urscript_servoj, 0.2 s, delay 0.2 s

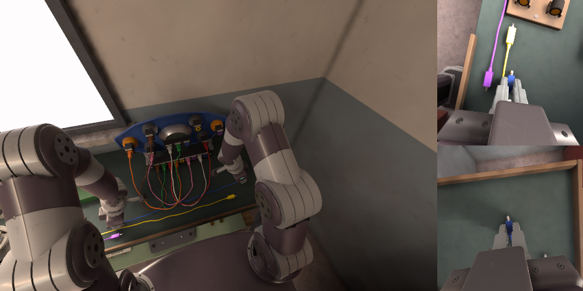R joints -5 20 25 118 -51 26 138, 368 -241 20, 2 -34 -94, -100 -7 1, 12. L joints 4 23 18 130 -65 22 154, 326 285 19, -2 35 -94, 100 7 0, 12. Torso joints 642. Base. Camera 16 -23 696, 64 -19 -75, -29 -96 0
servoj([-0.0801, 0.3576, 0.4430, 2.0519, -0.8879, 0.4560, 2.4143]) # right
rq_move(224) # right
servoj([0.0722, 0.4013, 0.3061, 2.2643, -1.1430, 0.3905, 2.6816]) # left
rq_move(223) # left
set_torso([0.642])
set_base([0.000, 0.000, 0.0000])

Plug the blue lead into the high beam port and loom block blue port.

servoj([-0.0918, 0.2461, 0.4038, 2.1598, -0.8388, 0.4711, 2.3221]) # right
rq_move(255) # right
servoj([0.0638, 0.3149, 0.2353, 2.3633, -1.0616, 0.4074, 2.5387]) # left
rq_move(255) # left
set_base([0.000, 0.000, -0.0002])
